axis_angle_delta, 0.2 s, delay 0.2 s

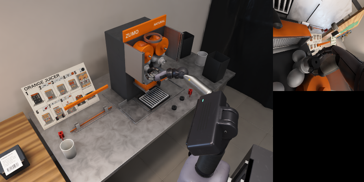R 537 -455 1019, 96 -28 0, 26 88 -40, 43, tips 12 12 104, 19 67 105, 5 67 105, -9 34 55. Base. Camera 74 436 1775, 40 -62 -68, -85 -53 0

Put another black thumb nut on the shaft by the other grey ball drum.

position: -1.4 0.4 0.0; gripper: 4.3; thumb: 0.0 0.0 0.0; index: 0.0 0.0 -0.1; middle: 0.0 0.0 0.0; ring: 0.0 0.0 -0.1
base: 0.0 0.0 0.0
